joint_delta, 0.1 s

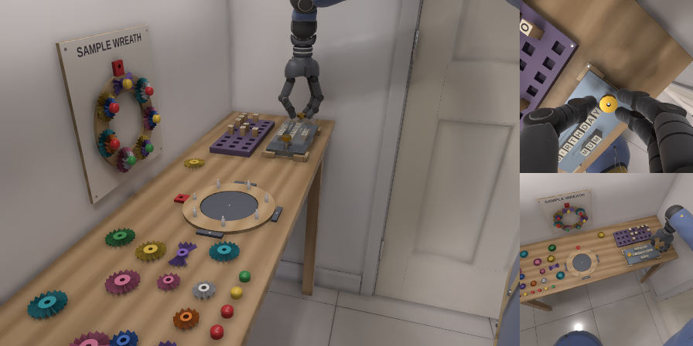R joints 129 47 -146 84 -67 27 -112, 821 -573 73, 0 0 -100, -62 -79 1, 28, tips 0 -26 177, 15 24 178, -15 24 178. Torso joints 508. Base. Camera 218 540 478, 51 -74 -45, -83 -56 0

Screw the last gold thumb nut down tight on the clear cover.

R501501499503501498274499t500500500i500500500m500500500 T501 B500500500
